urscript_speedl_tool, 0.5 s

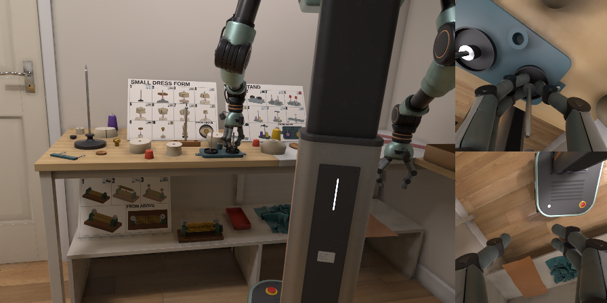R 585 384 1082, 0 100 0, -99 0 12, 59, tips 0 -39 145, 12 38 146, -12 38 146. L 43 356 1342, 0 100 0, 73 0 69, 7, tips 0 13 145, 12 -10 146, -12 -12 147. Base. Camera 1151, 2 27 96, 100 -6 0

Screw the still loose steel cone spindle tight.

speedl(in_tool([0.000, 0.000, 0.000, 0.00, 0.00, 0.00]), a=5) # right
rq_move(134) # right
set_thumb([0.000, 0.000, 0.000]) # right
set_index([0.000, 0.000, 0.000]) # right
set_middle([0.000, 0.000, 0.000]) # right
speedl(in_tool([-0.003, -0.001, 0.001, 0.00, 0.00, 2.09]), a=5) # left
rq_move(255) # left
set_thumb([0.000, -0.007, -0.002]) # left
set_index([0.000, 0.005, -0.002]) # left
set_middle([0.000, 0.004, -0.002]) # left
set_base([0.000, 0.000, 0.000])
